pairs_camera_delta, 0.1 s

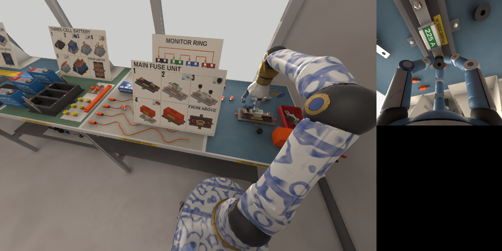R 318 -94 670, 0 61 79, -88 38 -29, 21, tips 0 -19 147, 18 8 146, -14 9 147. Base. Camera 541, 0 -61 -79

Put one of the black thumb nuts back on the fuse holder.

position x=-1 y=+0 z=+2 rotation rx=+0.0 ry=+18.3 rz=+23.3 grip=-15 thumb thumb_x=+0 thumb_y=+12 thumb_z=-5 index index_x=-13 index_y=-7 index_z=-6 middle middle_x=+10 middle_y=-12 middle_z=-6 | base forward=+0 left=+0 turn_left=+0.0
